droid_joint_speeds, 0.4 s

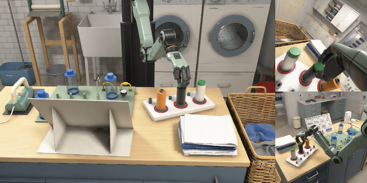R joints -16 22 113 -2 -87 1, 673 188 1025, 19 4 -98, 95 25 19, 34, tips 20 29 149, 30 82 150, 8 82 150, -13 52 67. Torso joints 661. Camera 1926 -94 1725, -86 3 -51, 5 100 -2

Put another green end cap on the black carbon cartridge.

[0.00, 0.20, -0.21, 0.00, -0.31, -0.01, 0.84, 0.000, 0.000, 0.000, 0.000, 0.000, 0.000, 0.000, 0.000, 0.000, 0.000, 0.000, 0.000, 0.000]
